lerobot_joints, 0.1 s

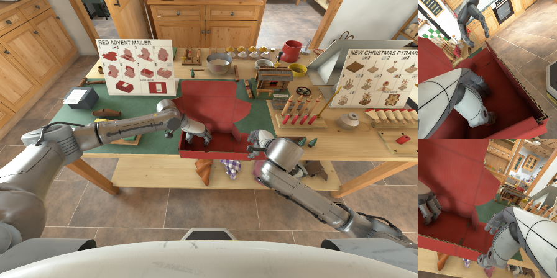R joints 8 38 -44 134 -2 -82 76, 491 -174 852, 14 24 -96, 97 -23 9, 59, tips 13 14 134, 25 89 136, 6 89 135, -12 90 131. L joints 49 41 -68 101 77 -49 -27, 562 50 779, 0 0 -100, -4 100 0, 45, tips 14 -20 134, 25 -81 136, 6 -82 136, -11 -82 131. Torso joints 740. Base. Head 0 54. Camera 121 0 1429, 58 0 -81, 0 -100 0
{"right_j1.pos": 8.2, "right_j2.pos": 37.7, "right_j3.pos": -43.6, "right_j4.pos": 134.0, "right_j5.pos": -2.1, "right_j6.pos": -82.4, "right_j7.pos": 75.9, "right_grip.pos": 57, "right_thumb_x.pos": 12.5, "right_thumb_y.pos": 13.5, "right_thumb_z.pos": 133.9, "right_index_x.pos": 24.6, "right_index_y.pos": 88.9, "right_index_z.pos": 135.7, "right_middle_x.pos": 6.3, "right_middle_y.pos": 89.0, "right_middle_z.pos": 135.2, "right_ring_x.pos": -11.6, "right_ring_y.pos": 89.7, "right_ring_z.pos": 131.5, "left_j1.pos": 49.0, "left_j2.pos": 40.6, "left_j3.pos": -67.8, "left_j4.pos": 101.4, "left_j5.pos": 76.5, "left_j6.pos": -49.2, "left_j7.pos": -27.2, "left_grip.pos": 43, "left_thumb_x.pos": 13.6, "left_thumb_y.pos": -20.3, "left_thumb_z.pos": 134.5, "left_index_x.pos": 25.0, "left_index_y.pos": -80.8, "left_index_z.pos": 135.7, "left_middle_x.pos": 6.3, "left_middle_y.pos": -81.7, "left_middle_z.pos": 135.5, "left_ring_x.pos": -11.2, "left_ring_y.pos": -81.5, "left_ring_z.pos": 131.3, "t1.pos": 740.0, "forward.pos": 0.0, "left.pos": 0.0, "turn_left.pos": 0.0, "pan.pos": 0.0, "tilt.pos": 54.4}

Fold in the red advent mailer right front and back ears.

{"right_j1.pos": 6.8, "right_j2.pos": 36.1, "right_j3.pos": -44.8, "right_j4.pos": 127.8, "right_j5.pos": -4.9, "right_j6.pos": -77.4, "right_j7.pos": 76.7, "right_grip.pos": 57, "right_thumb_x.pos": 12.2, "right_thumb_y.pos": 12.8, "right_thumb_z.pos": 134.5, "right_index_x.pos": 24.5, "right_index_y.pos": 89.1, "right_index_z.pos": 135.8, "right_middle_x.pos": 6.3, "right_middle_y.pos": 88.9, "right_middle_z.pos": 135.2, "right_ring_x.pos": -11.6, "right_ring_y.pos": 90.0, "right_ring_z.pos": 131.5, "left_j1.pos": 48.0, "left_j2.pos": 39.8, "left_j3.pos": -68.1, "left_j4.pos": 99.2, "left_j5.pos": 77.8, "left_j6.pos": -48.0, "left_j7.pos": -30.3, "left_grip.pos": 42, "left_thumb_x.pos": 14.5, "left_thumb_y.pos": -24.4, "left_thumb_z.pos": 135.0, "left_index_x.pos": 25.8, "left_index_y.pos": -85.1, "left_index_z.pos": 136.5, "left_middle_x.pos": 5.6, "left_middle_y.pos": -82.8, "left_middle_z.pos": 136.2, "left_ring_x.pos": -11.1, "left_ring_y.pos": -81.6, "left_ring_z.pos": 131.3, "t1.pos": 738.6, "forward.pos": 0.1, "left.pos": 0.0, "turn_left.pos": 0.0, "pan.pos": 0.0, "tilt.pos": 54.4}
